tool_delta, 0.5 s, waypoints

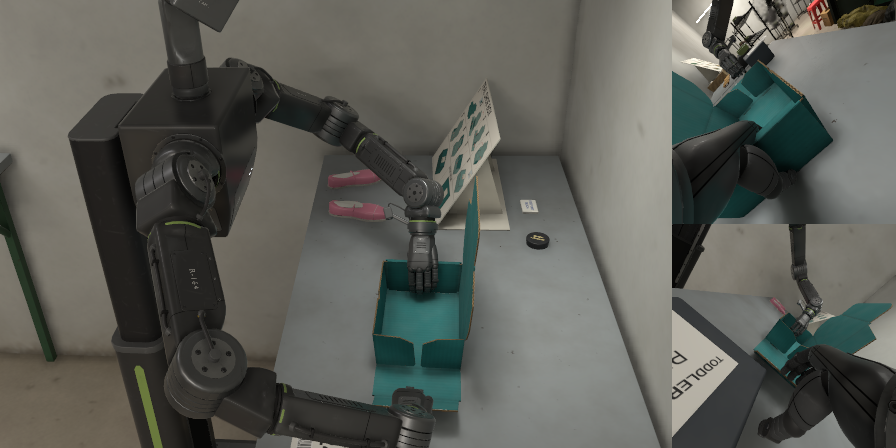R 69 936 858, 4 96 29, 12 -29 95, 60, tips 13 3 104, 18 75 105, 4 76 106, -10 76 102, -23 77 91. L 130 976 1293, 2 100 4, 13 -4 99, 5, tips 13 -32 103, 17 -49 104, 4 -50 103, -11 -50 102, -23 -54 91. Base. Camera 990, -2 53 85, 100 5 0

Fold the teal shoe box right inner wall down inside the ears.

R499500501501500500501t500499500i500500500m500500500r500500500l500500500 L501500507500501500496t502485493i500506497m500500500r500501500l500500500 B500500500
